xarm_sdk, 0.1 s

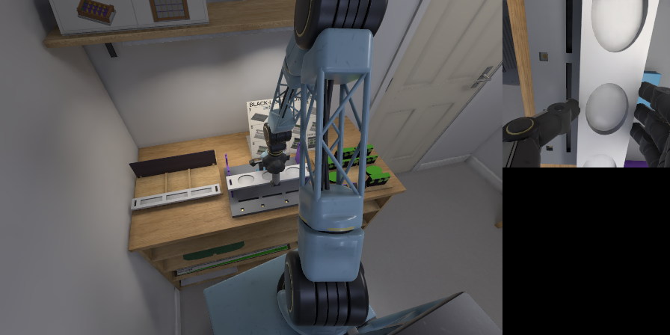R 543 -147 963, 0 0 -100, 98 -18 0, 68, tips 0 -19 177, 30 72 178, 0 72 177, -30 72 177. Base. Camera 12 174 1780, 59 -25 -77, -38 -92 0
arm.set_servo_cartesian([543.2, -147.3, 963.3, -179.9, 0.0, 79.5])
arm.set_gripper_position(377)
arm.move_thumb(0.0, -19.3, 176.8)
arm.move_index(30.3, 71.6, 177.6)
arm.move_middle(0.0, 71.6, 177.3)
arm.move_ring(-30.3, 71.6, 177.3)
base.move(0.0, 0.0, 0.0)

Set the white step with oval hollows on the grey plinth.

arm.set_servo_cartesian([544.6, -148.0, 961.2, -180.0, 0.0, 79.5])
arm.set_gripper_position(294)
arm.move_thumb(0.0, 11.5, 161.4)
arm.move_index(30.3, 52.1, 179.4)
arm.move_middle(0.0, 52.0, 179.0)
arm.move_ring(-30.3, 51.9, 179.2)
